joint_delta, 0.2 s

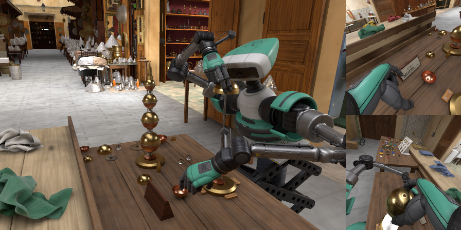R joints 138 23 -67 100 118 -71 36, 384 119 411, -30 24 -93, 51 86 6, 81, tips 16 -1 124, 24 94 125, 5 96 125, -10 43 56, -22 42 51. L joints 105 80 -84 111 105 -49 13, 561 232 111, -15 -39 -91, -94 35 0, 50, tips 15 -2 125, 15 -91 126, 7 -44 74, -10 -40 66, -21 -39 59. Torso joints 68. Base. Camera 950 877 578, -41 -87 -29, -91 42 2

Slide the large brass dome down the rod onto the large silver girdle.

R493511487524495518502485t501525500i499487501m500489500r500500500l500500500 L501500500501500499500499t500500500i500500500m500500500r500500500l500500500 B500500500
